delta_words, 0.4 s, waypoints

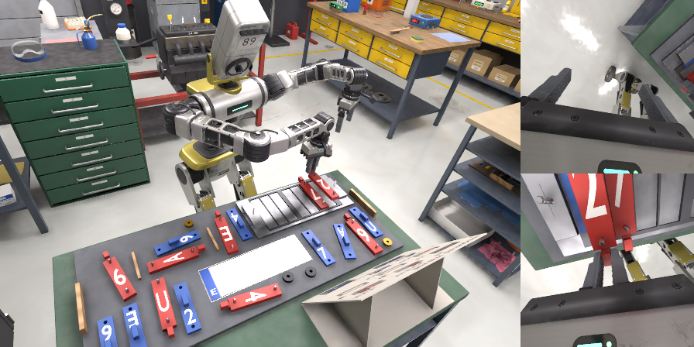R 254 782 997, -6 100 -6, -88 -8 -47, 14. L 400 675 1187, 0 100 0, -55 0 -83, 110. Base. Camera 860, 4 63 77, 100 -7 0

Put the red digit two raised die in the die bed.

R right 1 down 1 near 2 tipaway 0 close 14 L right 0 B500500500
